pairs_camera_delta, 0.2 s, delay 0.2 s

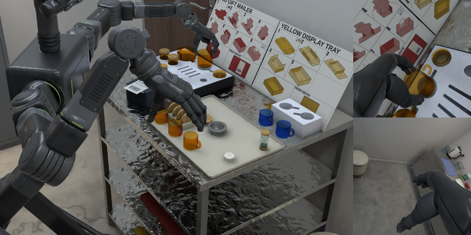R -2 5 1158, 0 85 53, 99 7 -11, 96, tips 15 -12 123, 21 106 124, 4 106 125, -13 107 122, -28 104 102. L 124 -287 2187, 0 85 53, -100 5 -8, 57, tips 16 -9 125, 24 -81 125, 6 -81 125, -10 -43 56, -22 -42 50. Base. Camera 1036, 0 -85 -53

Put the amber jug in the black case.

R: position x=+0 y=+0 z=+0 | L: position x=+1 y=+9 z=+6 rotation rx=-0.6 ry=+0.6 rz=+0.9 grip=-14 thumb thumb_x=+1 thumb_y=-16 thumb_z=-1 index index_x=-1 index_y=+8 index_z=-1 middle middle_x=+0 middle_y=+7 middle_z=-1 ring ring_x=+0 ring_y=+0 ring_z=+0 little little_x=+1 little_y=+1 little_z=+1 | base forward=+0 left=+0 turn_left=+0.0
